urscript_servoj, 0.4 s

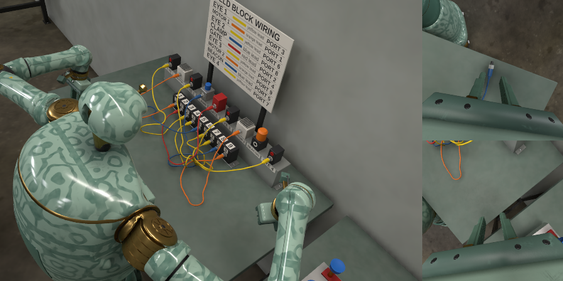R joints 59 68 -20 120 148 -133 33, 417 -319 1071, 16 30 -94, 89 -45 1, 32. L joints 102 116 -97 113 133 -125 -130, 204 569 934, -25 -3 -97, -14 99 0, 32. Torso joints 286. Base. Camera -124 -600 1937, 48 51 -71, 80 -60 12
servoj([1.0369, 1.1838, -0.3553, 2.0991, 2.5880, -2.3193, 0.5752]) # right
rq_move(181) # right
servoj([1.7718, 2.0203, -1.6854, 1.9754, 2.3158, -2.1856, -2.2689]) # left
rq_move(181) # left
set_torso([0.286])
set_base([0.000, 0.000, 0.0000])

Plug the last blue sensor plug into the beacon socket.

servoj([1.7963, 2.0082, -1.7932, 1.9633, 2.2150, -2.0703, -2.3050]) # left
